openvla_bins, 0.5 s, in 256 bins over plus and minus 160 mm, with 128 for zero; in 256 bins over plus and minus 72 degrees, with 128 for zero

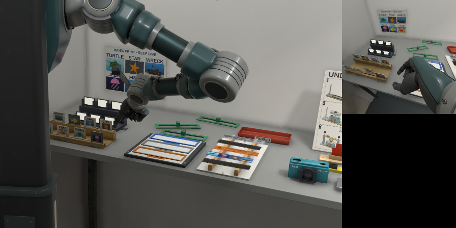R -166 18 1608, -58 66 48, 41 -27 87, 13, tips 15 27 124, 15 67 125, 6 43 74, -10 40 66, -21 39 60. Base. Camera 651, 4 -95 -31

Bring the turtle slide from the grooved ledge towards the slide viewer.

129 128 126 128 128 128 37 128 128 128 128 128 128 128 128 128 128 128 128 128 128 128 144 134 131
